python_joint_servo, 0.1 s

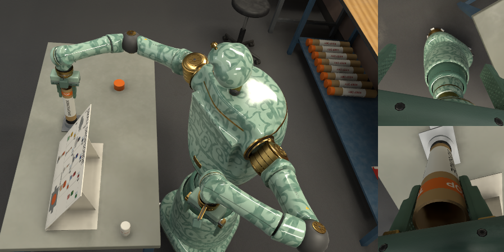R joints 83 66 -73 71 120 -110 -22, 514 -515 202, 2 3 -100, -88 47 0, 47. L joints 137 69 -112 133 -107 113 -135, 344 287 327, 0 0 -100, 36 -93 0, 110. Torso joints 318. Base. Camera 785 649 1409, -42 -50 -76, -85 50 15
right.servo_j([1.450, 1.146, -1.270, 1.242, 2.096, -1.922, -0.380])
right.gripper.move(0.047)
left.servo_j([2.397, 1.213, -1.957, 2.317, -1.871, 1.971, -2.351])
left.gripper.move(0.110)
torso.move(0.318)
base.move(0.000, 0.000, 0.000)

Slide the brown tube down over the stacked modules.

right.servo_j([1.423, 1.147, -1.265, 1.239, 2.078, -1.881, -0.406])
right.gripper.move(0.072)
